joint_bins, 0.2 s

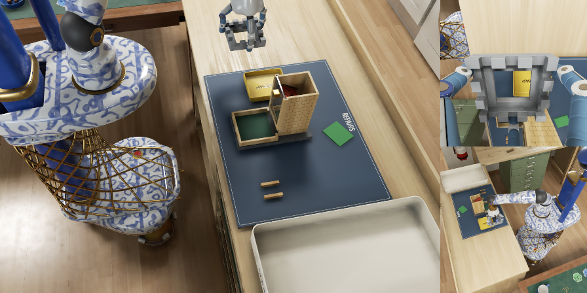R joints -48 36 -69 100 35 69 -1, 503 -15 1022, 0 0 -100, 86 -51 0, 109, tips 0 -69 148, 55 32 147, -48 28 148. Torso joints 532. Base. Camera 255 -860 1769, 11 53 -84, 98 -20 1

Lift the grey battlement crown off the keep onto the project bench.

103 130 130 148 135 111 141 169 129 128 127 128 128 128 128 128 128 128 128 128 128
